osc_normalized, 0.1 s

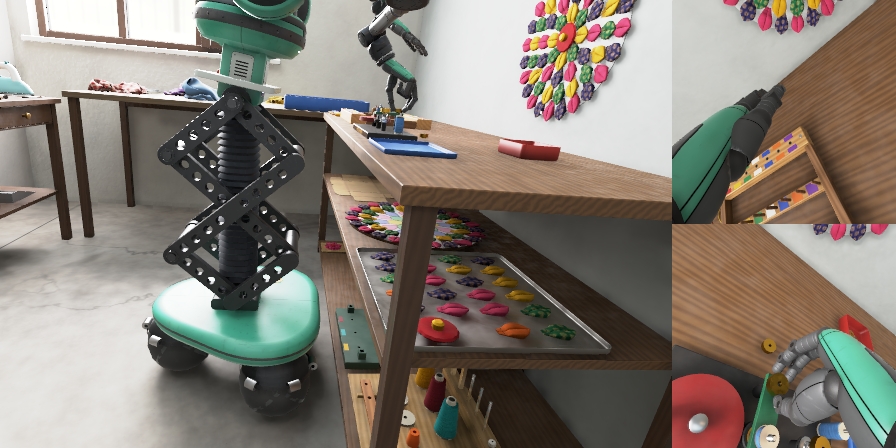R 430 85 884, 0 0 -100, 99 -15 0, 20, tips 8 29 124, 25 65 126, 5 63 125, -11 43 56, -22 41 51. L 471 391 1054, 0 0 -100, -100 0 0, 29, tips 56 -104 74, 27 -143 97, 5 -153 102, -18 -145 97, -39 -121 88. Base. Camera 144 -1160 916, 10 94 -31, 99 -7 9

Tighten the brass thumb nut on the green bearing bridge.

[0.000, 0.000, 0.000, 0.000, 0.000, 0.000, 0.53, 0.000, -0.014, 0.001, 0.000, 0.000, 0.000, 0.000, 0.009, 0.002, 0.000, 0.000, 0.000, 0.000, 0.000, 0.000, 0.000, 0.000, 0.000, 0.000, 0.000, 0.000, 0.38, 0.000, 0.000, 0.000, 0.000, 0.000, 0.000, 0.000, 0.000, 0.000, 0.000, 0.000, 0.000, 0.000, 0.000, 0.000, 0.000, 0.000, 0.000]
